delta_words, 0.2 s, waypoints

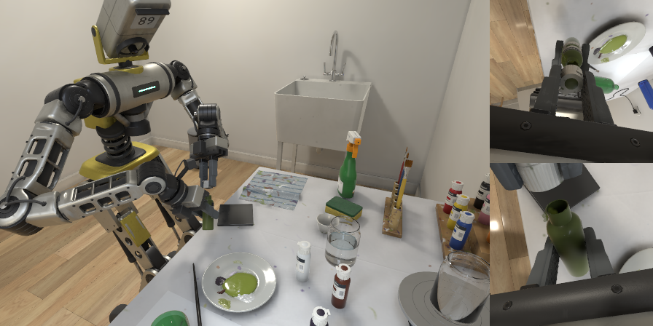R -108 481 661, 52 77 37, 83 -36 -42, 29. L -112 412 715, 0 76 -65, 78 -41 -48, 24. Camera 556, -1 44 90, 100 2 0

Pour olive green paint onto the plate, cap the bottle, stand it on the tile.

R up 1 near 1 tipaway 1 close 10 L right 1 down 13 near 10 tipaway 0 close 24
